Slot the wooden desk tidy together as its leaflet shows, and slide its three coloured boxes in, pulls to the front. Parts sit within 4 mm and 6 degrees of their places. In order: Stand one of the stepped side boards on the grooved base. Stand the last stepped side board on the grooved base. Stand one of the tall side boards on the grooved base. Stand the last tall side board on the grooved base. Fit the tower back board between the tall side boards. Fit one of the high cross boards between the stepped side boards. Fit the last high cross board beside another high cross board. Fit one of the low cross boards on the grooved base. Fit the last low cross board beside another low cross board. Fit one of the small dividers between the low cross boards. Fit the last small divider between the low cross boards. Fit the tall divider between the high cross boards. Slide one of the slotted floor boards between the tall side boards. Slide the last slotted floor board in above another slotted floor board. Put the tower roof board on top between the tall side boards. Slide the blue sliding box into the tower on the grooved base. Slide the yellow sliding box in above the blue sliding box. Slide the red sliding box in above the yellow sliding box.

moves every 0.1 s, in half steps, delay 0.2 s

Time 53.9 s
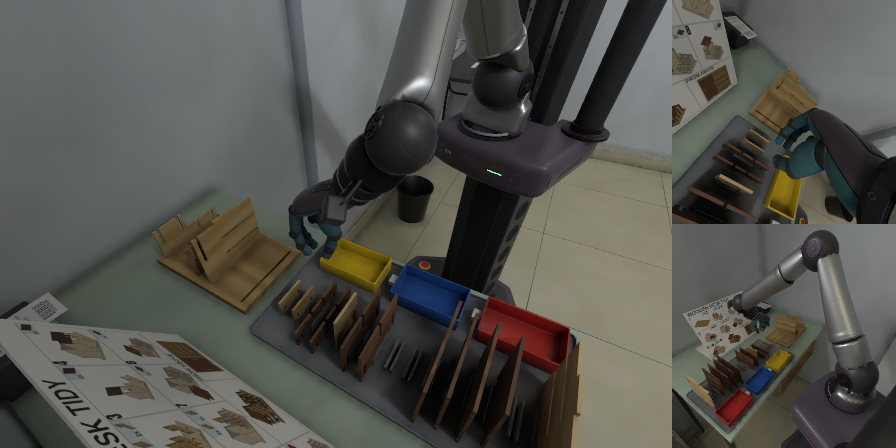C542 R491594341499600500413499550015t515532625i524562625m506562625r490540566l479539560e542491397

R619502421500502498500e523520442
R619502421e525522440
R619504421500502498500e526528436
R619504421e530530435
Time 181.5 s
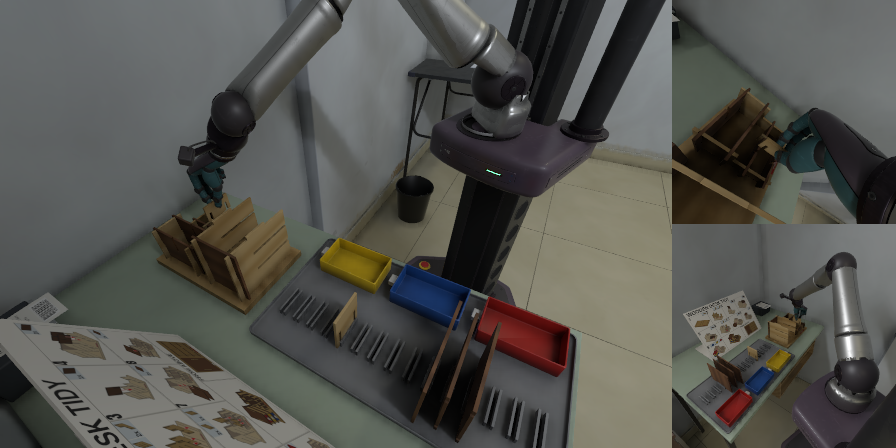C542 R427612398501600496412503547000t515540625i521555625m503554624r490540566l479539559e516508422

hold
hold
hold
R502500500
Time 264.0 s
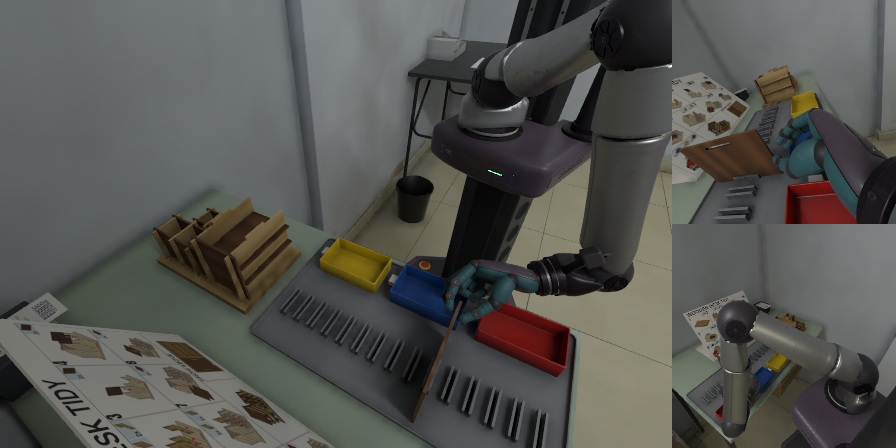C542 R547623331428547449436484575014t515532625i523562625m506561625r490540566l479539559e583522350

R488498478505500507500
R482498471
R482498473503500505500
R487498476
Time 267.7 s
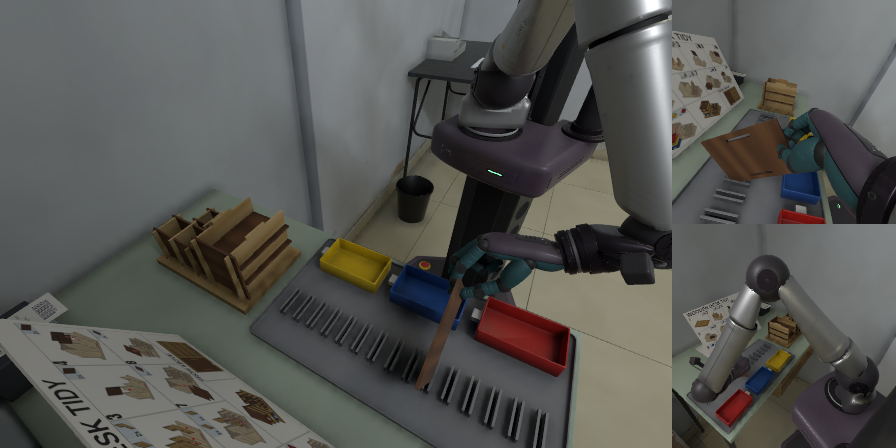C542 R544604326448584484428466561000t517549620i521563626m503562626r490540566l479539559e571500367

R491468487540500476500
R489472484542500473500
R486476480542500473500
R483476475540500476500
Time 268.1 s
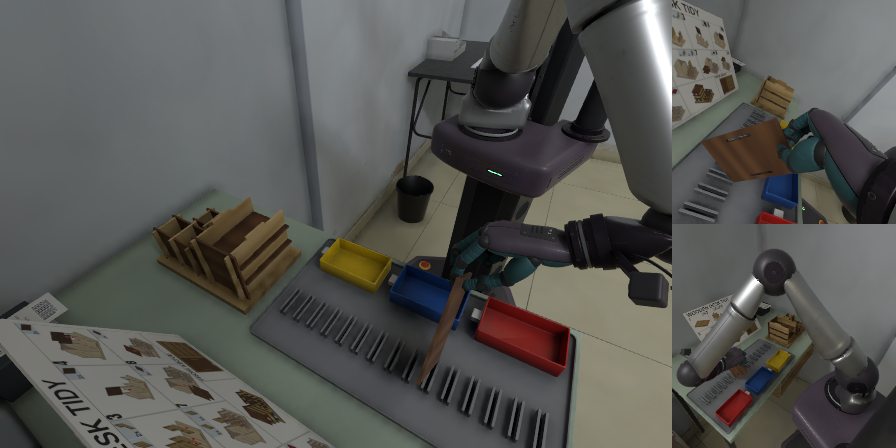C542 R544597325462592508422464552000t517549620i521563626m503562626r490540566l479539559e566499369

R480472471538500476500
R478464470536500477500
R481462475529500482500e502520481
R486462480522500488500e518510486
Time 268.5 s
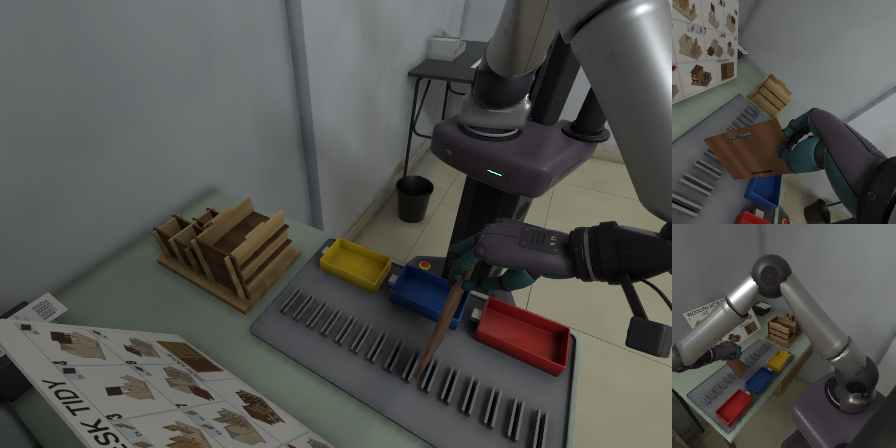C542 R541593321476593529417465543000t517549620i521564626m503561626r490540566l479539559e563504366

R494472489e521502492
Re513500495
R498492500
hold
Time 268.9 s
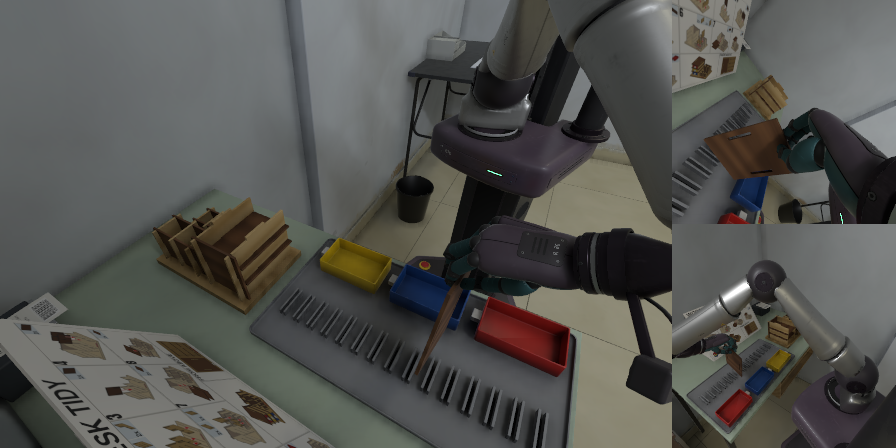C542 R540588318483590540415466539000t517549620i521564626m503561626r490540566l479539559e565505364

hold
R488498511495504495500
R474496522489510488500
R456494537484516479500
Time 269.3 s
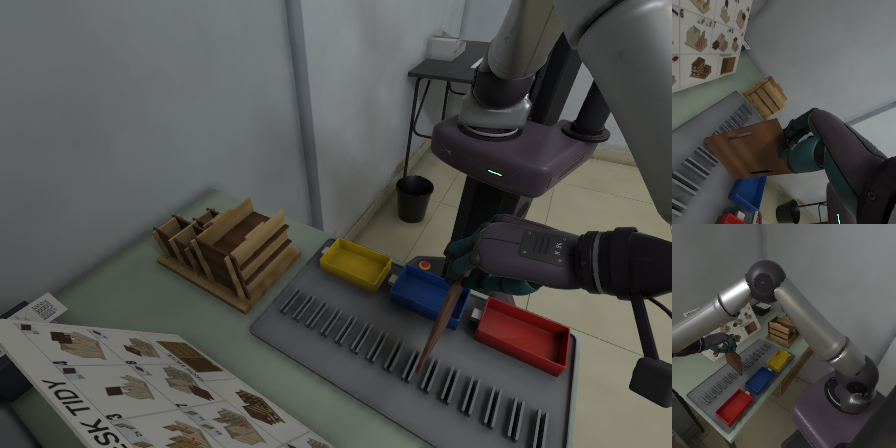C542 R539587318483590540415466539000t517549620i521564626m503561626r490540566l479539559e565505365

R444494548478522474500
R437492553476526470500
R434494556476528470500
R434494558475528468500
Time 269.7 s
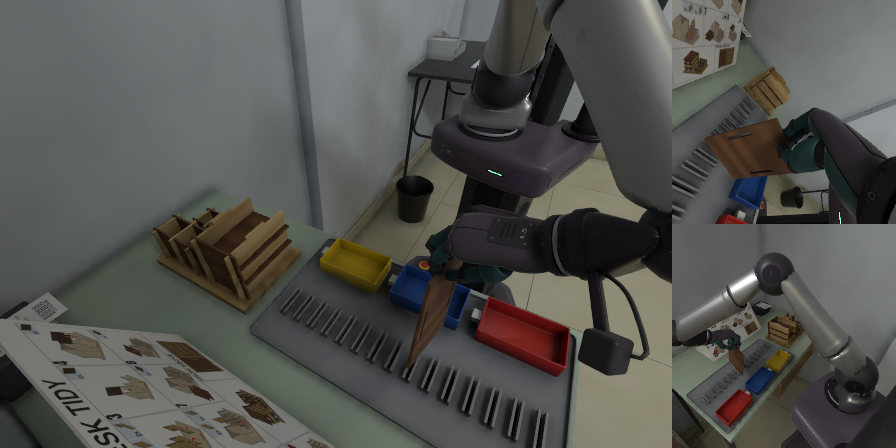C542 R534587322494594534415477548000t517549620i521564626m503561626r490540566l479539559e559501370

R434494558475528468500
R432492558473528469500
R432494558474528471500
R434494558474528471500
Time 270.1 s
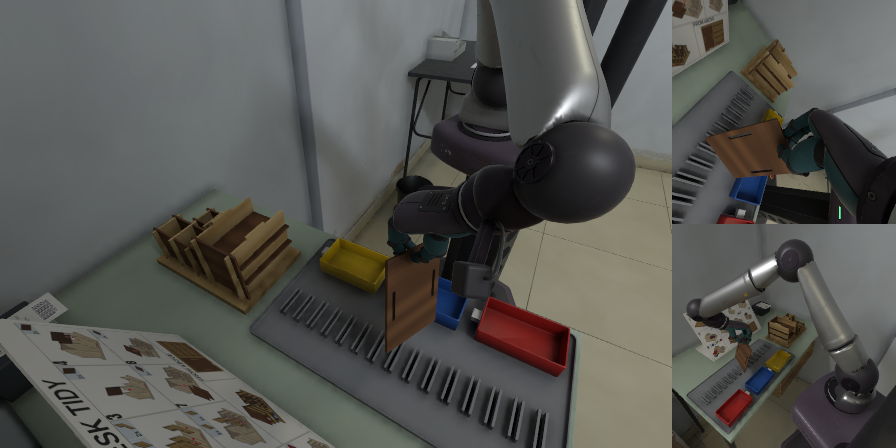C542 R524587330515597520422499562000t517549620i521564626m503561626r490540566l479539559e551495382

R434496558473528469500
R434496558475528468500
R434496560475528468500
R434496558473528469500e445510572
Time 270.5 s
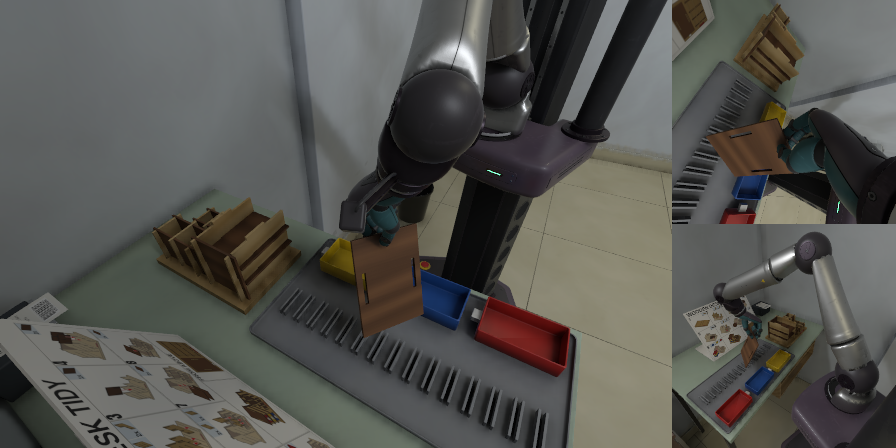C542 R512586340536593500437525573000t517549620i521564626m503561625r490540566l479539559e542491397

R434498560474528471500e433518585
R435498562472528473500e430524597
R435498562469528480500e437524606
R437496561465528489500e457518610
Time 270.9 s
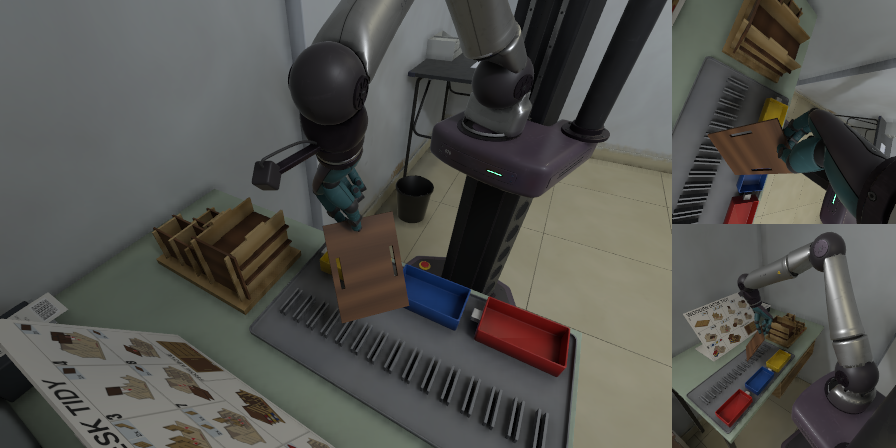C542 R502586348550584480455545577000t517549620i522564626m503561625r490540566l479539559e532493410

R441496561463528497500e475510611
R446496558462528503500e489504610
R448496555463528507500e495506609
R448498555463528509500e499512608
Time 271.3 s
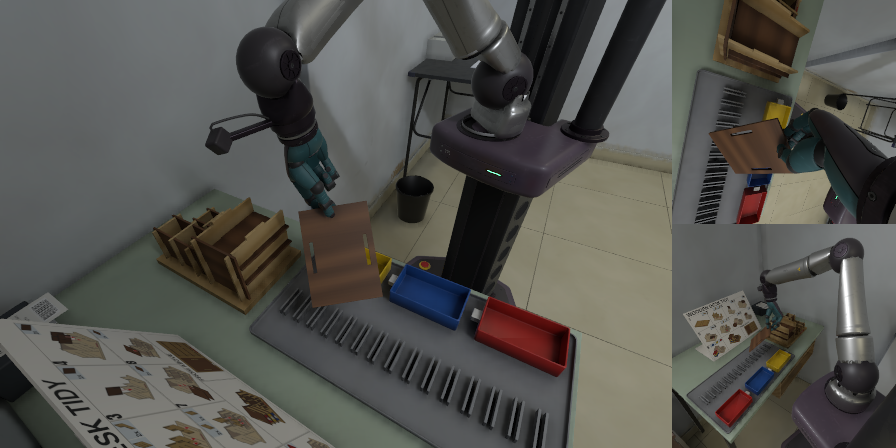C542 R492585357550575456470562572000t517549620i522564626m503561625r490540566l479539559e527495428

R448498555463528509500e499518608
R448498555463528507500e501526610
R449500553463528507500e499534610
R449500553462528505500e499544610
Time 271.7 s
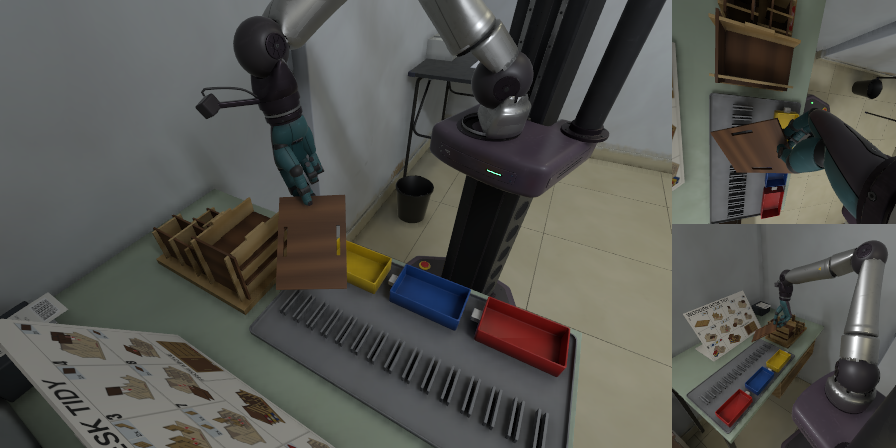C542 R482585365538565435478575562000t517549620i522564626m503561625r490540566l479539559e527498446

R449500551462530505500e501552610
R449500553462530505500e503562609
R449500551462528505500e505570609
R451500550462528505500e506578605
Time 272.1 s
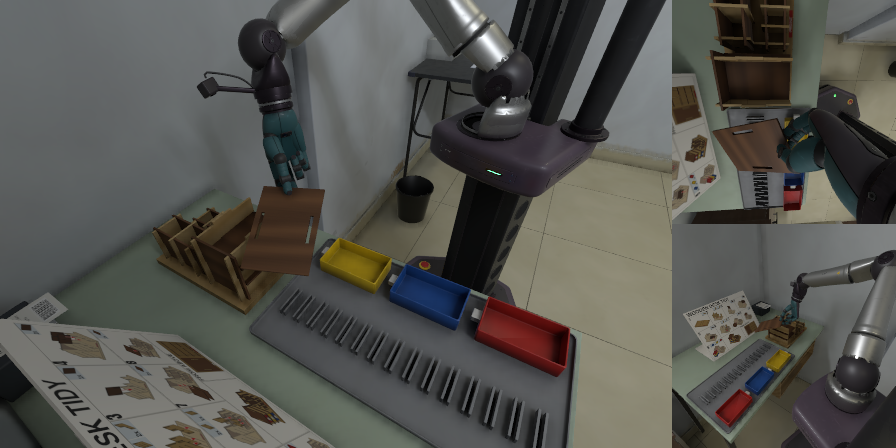C542 R473584372524551417484586548000t517549620i522564626m503561625r490540566l479539559e527506464

R451500550462528505500e510586602
R450500549460528504500e513596597
R450504549462528503500e513604589
R456522543466526503500e510616580
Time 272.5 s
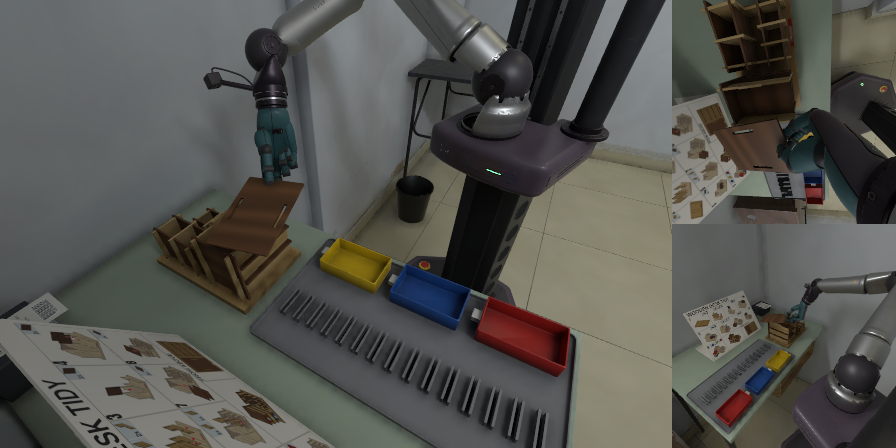C542 R464584380509532406488594531000t517549620i522564626m503561625r490540566l479539559e528519480

R464542536472522503500e505624566
R478556523480514502500
R490556512
R499540504
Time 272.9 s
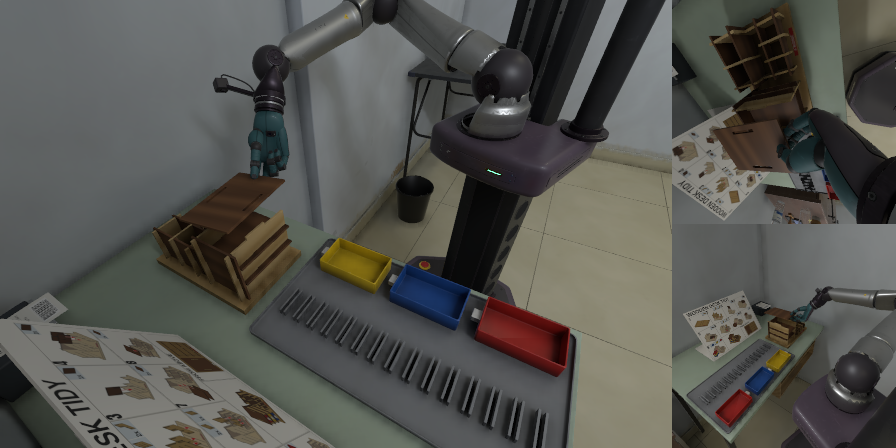C542 R456588387495514401490598515000t517549620i522564626m503561625r490540566l479539559e529538492

hold
hold
hold
hold
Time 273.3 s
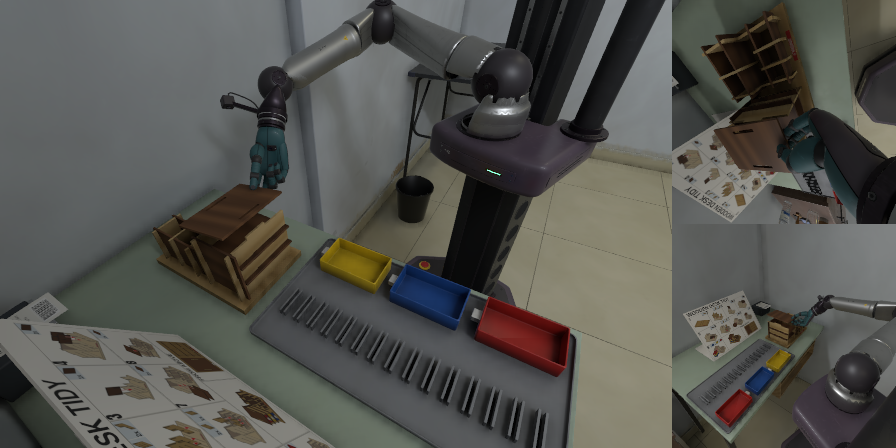C542 R455594388493511401490599511000t517549620i522564626m503561625r490540566l479539559e529543493

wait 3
R504498497
hold
hold
R504504497507502505500
R505508495516504509500
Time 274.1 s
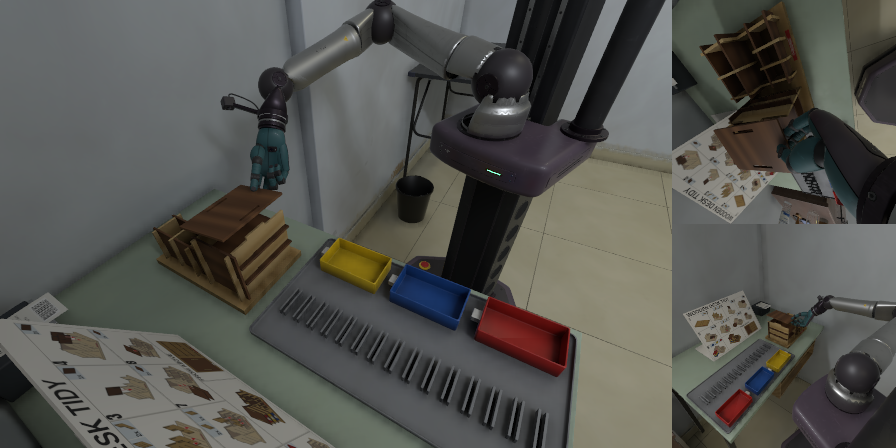C542 R455594388493511401490599512000t517549620i522564626m503561625r490540566l479539559e529543493

R507512493523504512500
R507510493523504514500
R505508497518502511500
hold
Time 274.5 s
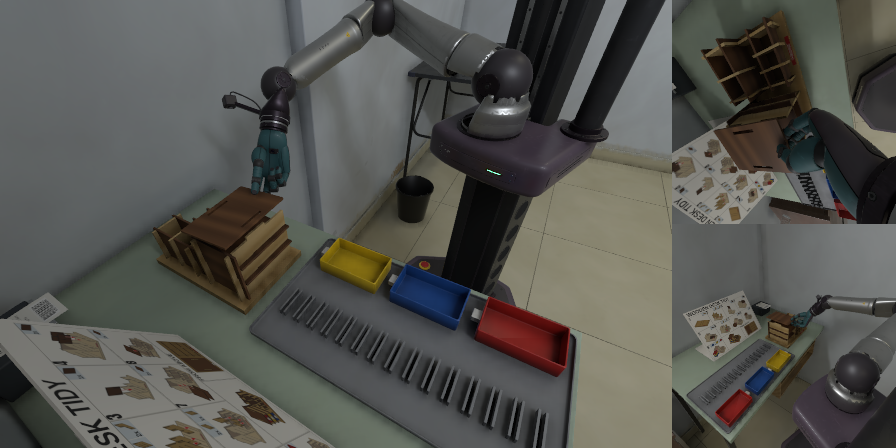C542 R455596387491519402486597520000t517549620i522564626m503561625r490540566l479539559e528538491

hold
hold
hold
R502502500498502500500
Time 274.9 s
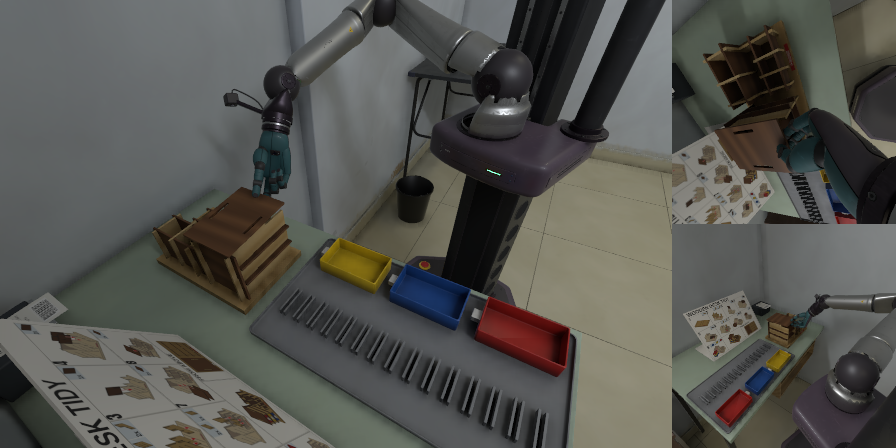C542 R456597387490525404483595526000t517549620i522564626m503561625r490540566l479539559e528532489

R502506500
R502508502498502500500
R502510502
R504508501
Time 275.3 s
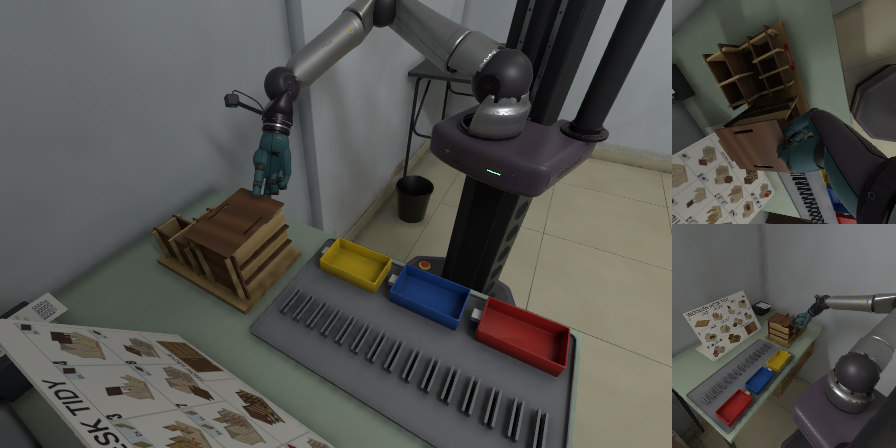C542 R456598387489524404483595526000t517549620i521564626m503561625r490540566l479539559e528533489

R504508501
hold
R503502504
R505506503496500503500
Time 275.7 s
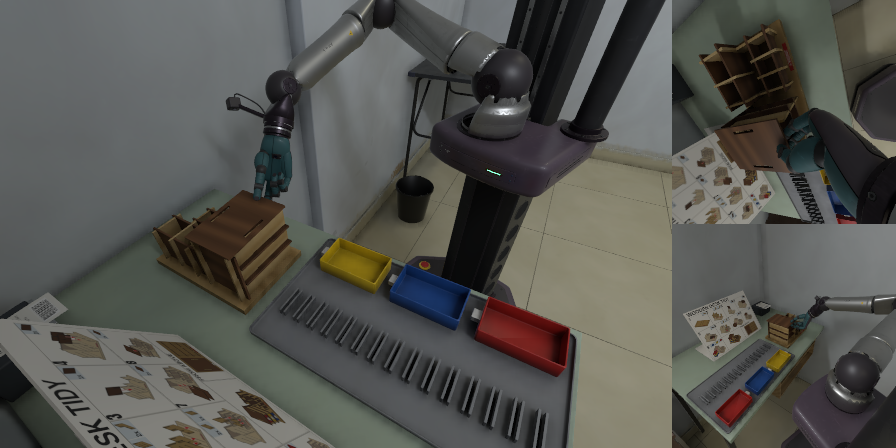C542 R456600387489524404483595526000t517549620i521564626m503561625r490540566l479539559e528533489

R505510503493500504500
R504514501493500505500
R502514500493500505500
R502510500
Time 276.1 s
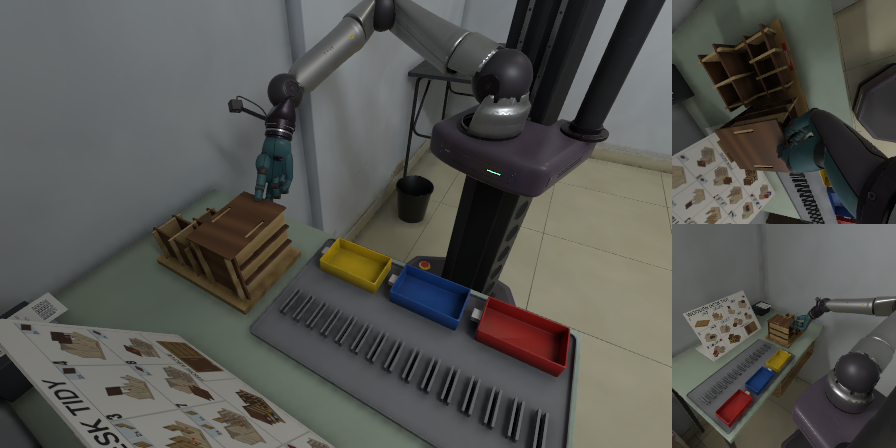C542 R456601387488521403481596523000t517549620i522564626m503561625r490540566l479539559e529536491

hold
hold
hold
Rt496490504i500503500m500503500
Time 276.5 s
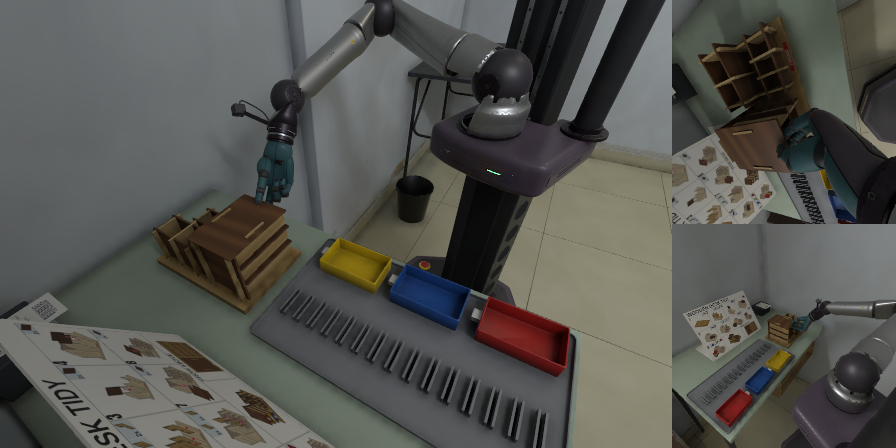C542 R456602387488519403480596521000t517549620i521564626m503561625r490540566l479539559e529538492

Rt495486505
Rt495485504
Rt498495501i500503500m500504500
Rt500504499i500503500m501503500
Rt501507499i500503500
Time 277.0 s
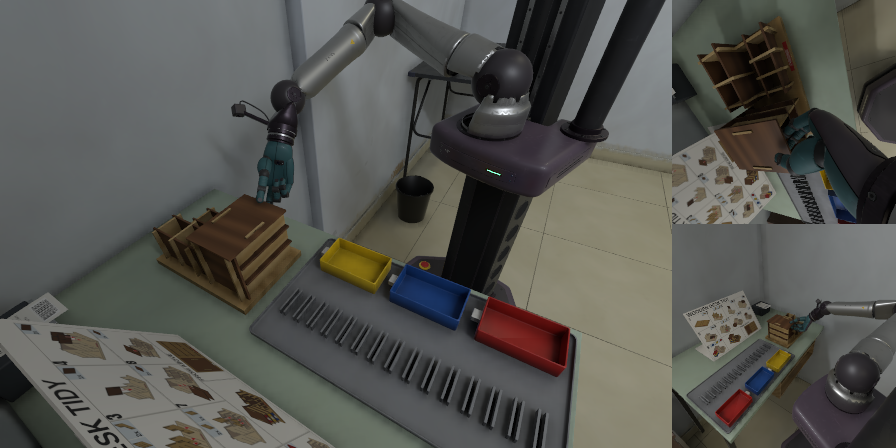C542 R456603387488519403480596521016t512534625i522567626m503564625r490540566l479539559e529538492

Rt501505499
hold
hold
R514504520t502480501i502503499m503507500
R527510544t502468501i502514499m503519500
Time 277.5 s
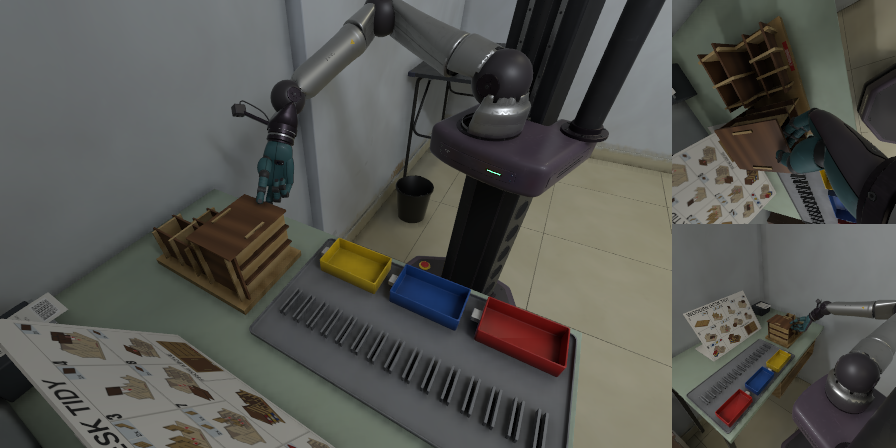C542 R456602387488519403480596521012t513541624i522570626m504566625r490540566l479539559e529538492

R550510576t501460500i502526499m502528500
R564506589501496504500t500467499i500527500m500530500e588508566
R573506569503484514500t500478498e583514559
R570508535504474522500i500508499
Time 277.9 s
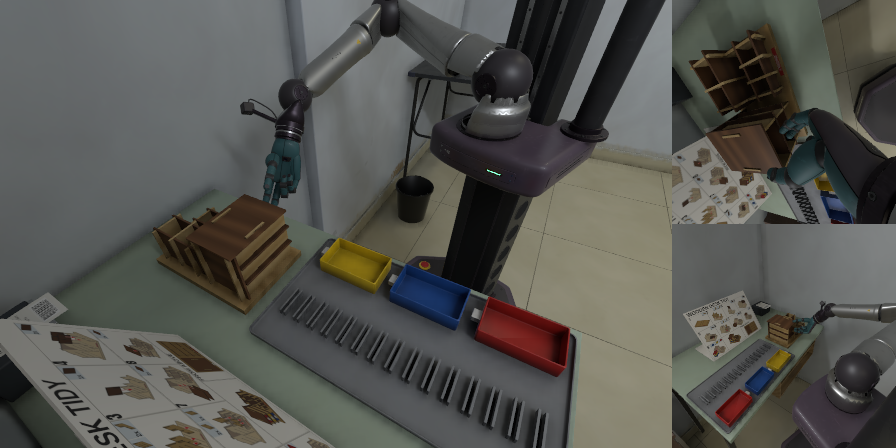C542 R462604397488519403480596521081t515500625i524596626m506595626r490540566l479539559e537540499

R561510498505466527500
R550510476506464531500
R546510464506462531500
R544512463506462531500
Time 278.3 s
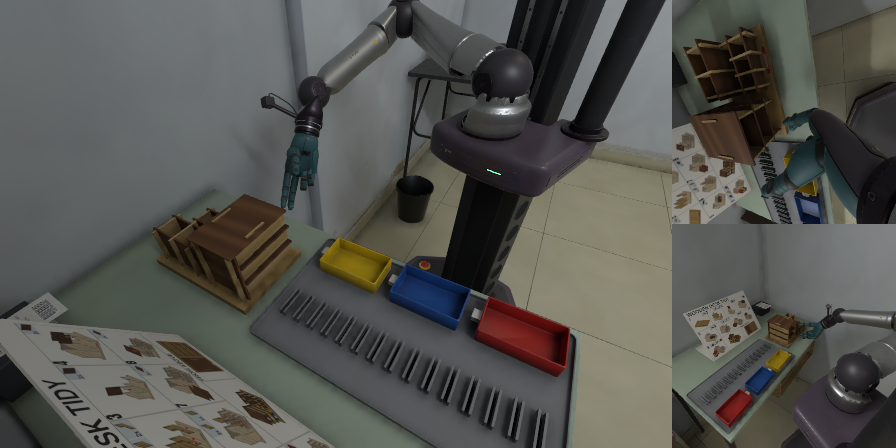C542 R473606400501521402463591519096t515490623i524604625m506604625r490540566l479539559e545543504

R544512463506462531500
R545510461506462531500
R545510461507462533500
R545510461507462533500
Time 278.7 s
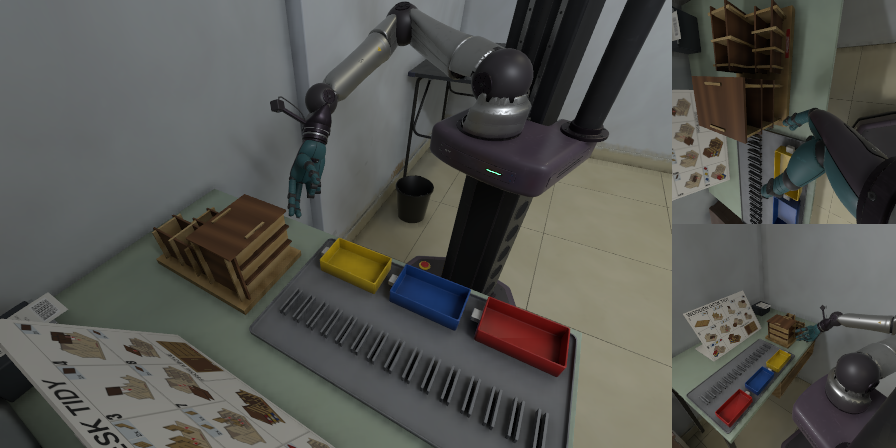C542 R480608394518526405444582512096t515490623i524604625m506604625r490540566l479539559e544548505

R545510459505462534500e487516494
R545510459504462532500
R545510459506462531500
R545510461506464531500
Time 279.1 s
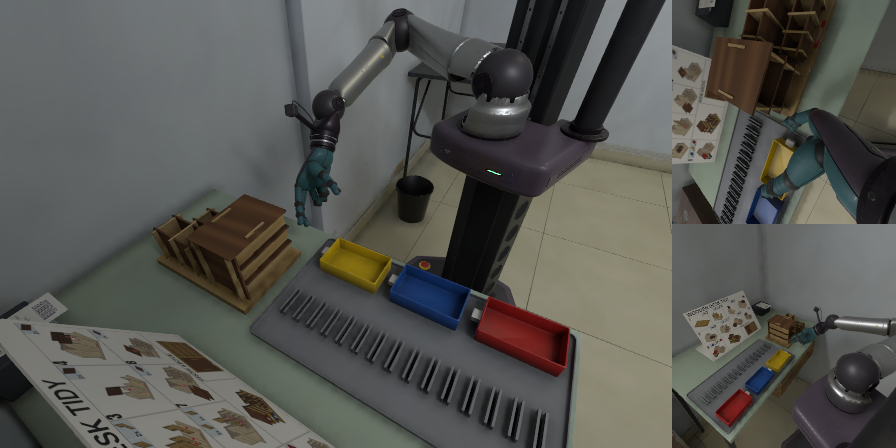C542 R487610389531533411430571502096t515490623i524604625m506604625r490540566l479539559e543551505

R547508460506464531500
R547508460506464531500
R547508460506462531500
R547510458506462531500
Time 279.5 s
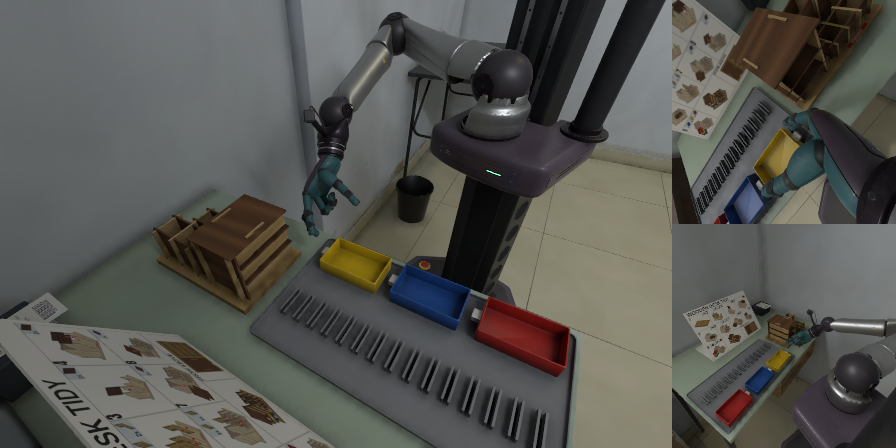C542 R496612382543544421418556487096t515490623i524604625m506604625r490540566l479539559e539553502

R547510458506462531500
R547510458504462532500
R547510460505462534500
R549510460507462533500
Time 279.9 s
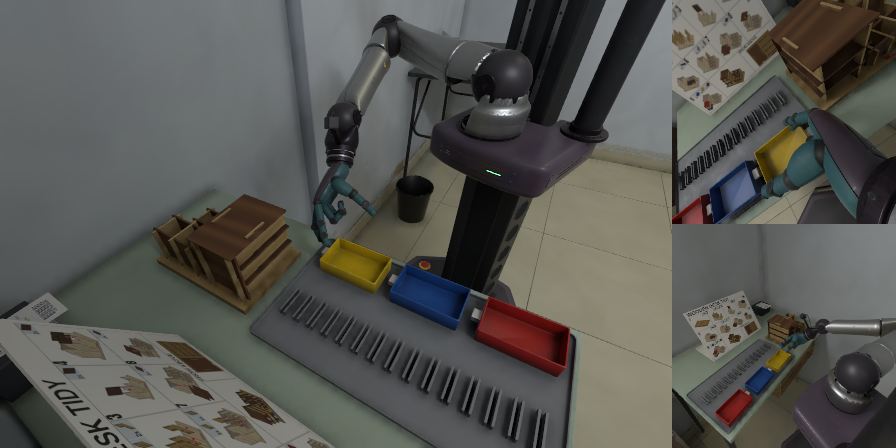C542 R504614375550555433414542470096t515490623i524604625m506604625r490540566l479539559e534553499

R549508460507464533500
R549508458506464531500
R549508458506464531500
R549508458506462531500
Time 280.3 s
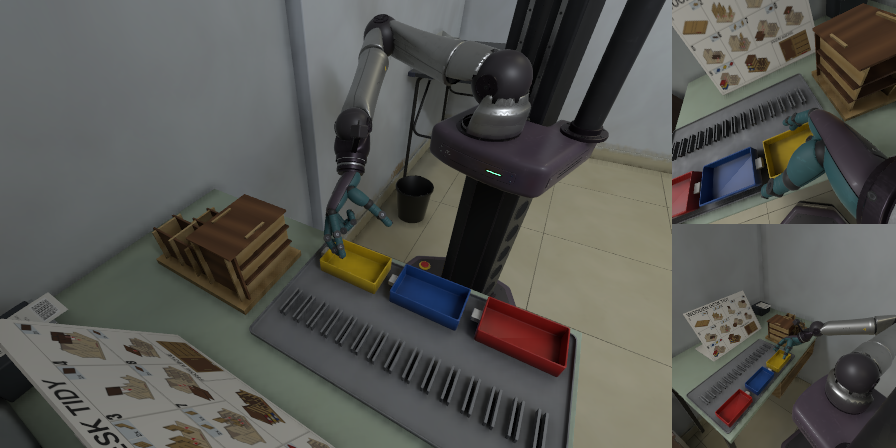C542 R511616369552567446416527453096t515490623i524604625m506604625r490540566l479539559e528551494

R549508460506462531500
R549510460504462532500
R551510459504462532500
R551510459504462532500
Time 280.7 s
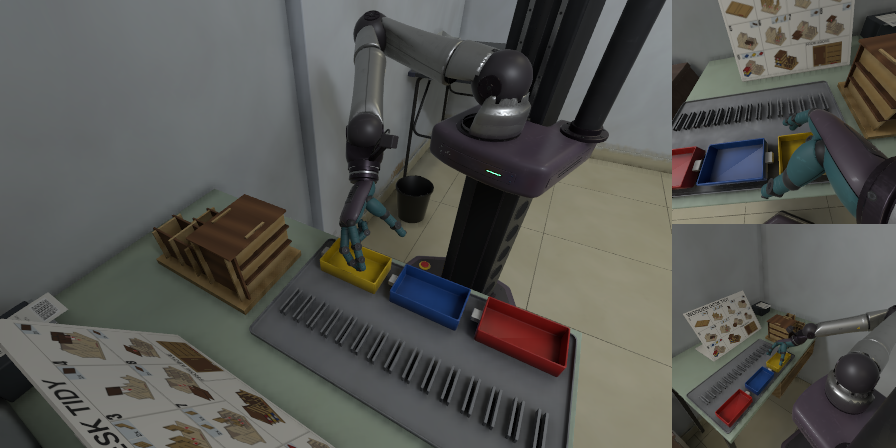C542 R519618363549577460424514436096t515490623i524604625m506604625r490540566l479539559e521548487

R551510459506464531500e457500445
R550510462506464531500e459506445
R544512467505470527500
R534514475502476522500
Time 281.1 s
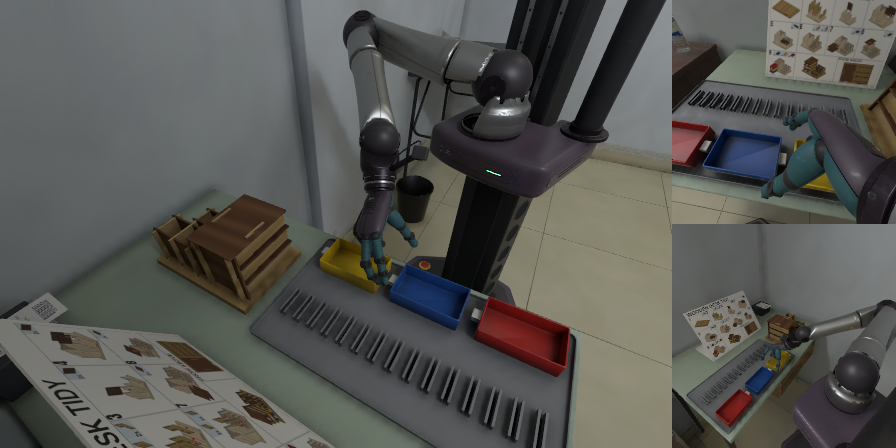C542 R527621357541587472438504422096t515490623i524604625m506604625r490540566l479539559e514547478

R521510484
hold
R505502497500498502500
R502500502
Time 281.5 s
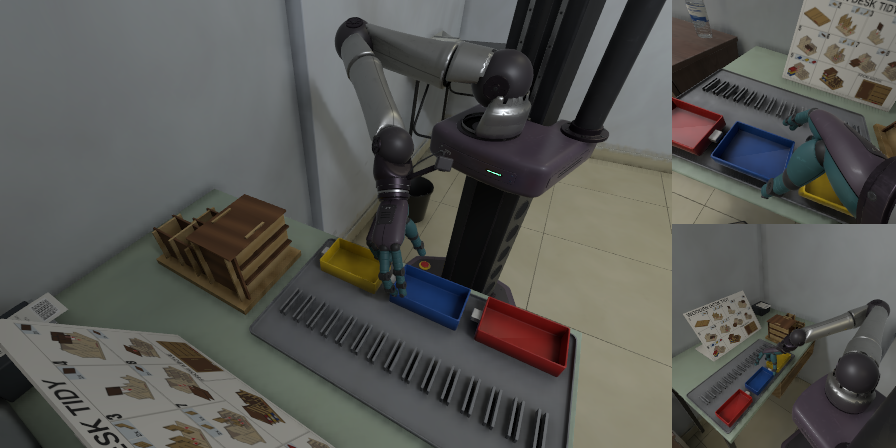C542 R531623353536591477446500416096t515490623i524604625m506604625r490540566l479539559e510549473

hold
hold
R502514502
R500530500
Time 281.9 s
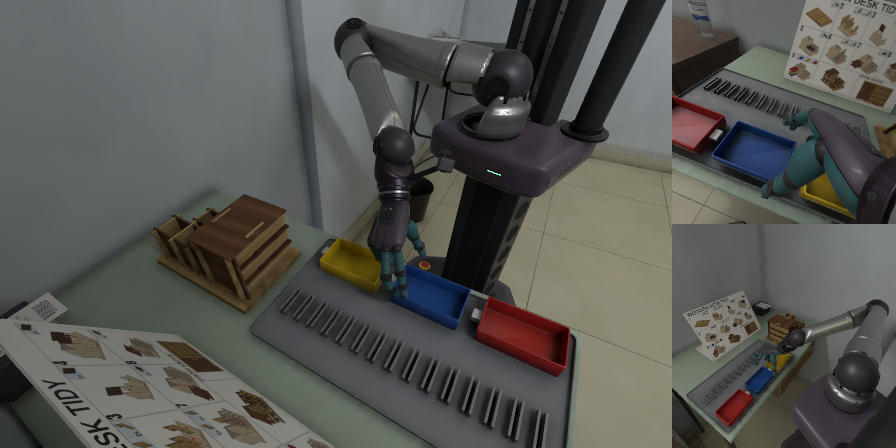C542 R531623354535591477446500416096t515490623i524604625m506604625r490540566l479539559e510549473

R500540500
R500540500e496544499
R502540502e498546498
R502536502e498540502
